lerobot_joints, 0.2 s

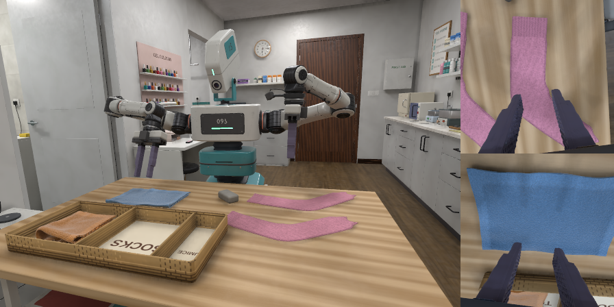R joints 125 59 -112 130 -96 80 -100, 441 -244 880, 42 -5 -91, 17 99 2, 45. L joints 116 61 -89 104 -70 108 -48, 407 302 957, 0 -4 -100, -100 8 0, 42. Torso joints 212. Base. Camera 1335 279 1137, -96 -20 -19, -20 98 -3
{"right_j1.pos": 124.8, "right_j2.pos": 59.3, "right_j3.pos": -111.9, "right_j4.pos": 130.3, "right_j5.pos": -95.8, "right_j6.pos": 79.5, "right_j7.pos": -99.9, "right_grip.pos": 35, "left_j1.pos": 115.7, "left_j2.pos": 61.1, "left_j3.pos": -88.9, "left_j4.pos": 104.4, "left_j5.pos": -69.8, "left_j6.pos": 107.9, "left_j7.pos": -47.7, "left_grip.pos": 33, "t1.pos": 212.3, "forward.pos": 0.0, "left.pos": 0.0, "turn_left.pos": 0.0}

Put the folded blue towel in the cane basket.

{"right_j1.pos": 125.0, "right_j2.pos": 60.3, "right_j3.pos": -111.3, "right_j4.pos": 132.0, "right_j5.pos": -96.2, "right_j6.pos": 78.7, "right_j7.pos": -103.3, "right_grip.pos": 35, "left_j1.pos": 116.5, "left_j2.pos": 63.2, "left_j3.pos": -88.5, "left_j4.pos": 104.1, "left_j5.pos": -71.1, "left_j6.pos": 111.3, "left_j7.pos": -50.1, "left_grip.pos": 33, "t1.pos": 212.3, "forward.pos": 0.0, "left.pos": 0.0, "turn_left.pos": 0.0}
